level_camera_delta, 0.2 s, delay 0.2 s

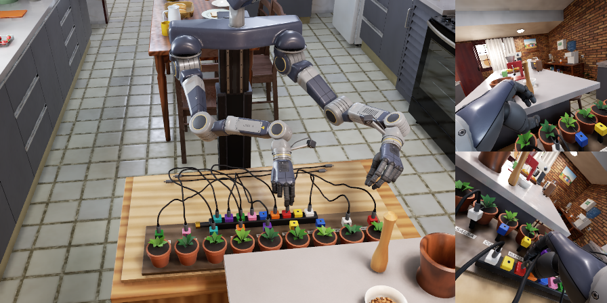R 186 1007 1174, 4 97 -23, -3 -23 -97, 0, tips 16 41 123, 23 50 125, 7 57 126, -10 42 58, -22 41 52. L 420 876 1104, -54 73 -42, -5 47 88, 26, tips 15 -26 124, 24 -67 125, 6 -67 125, -10 -40 66, -21 -39 60. Base. Camera 1125, -1 56 83, 100 2 0

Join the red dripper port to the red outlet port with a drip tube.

R498507500501500504500t499506498i499498499m499495498r500500500l500500500 L500500499500500500501t500499500i500501500m500500500r500500499l501500499 B500500500
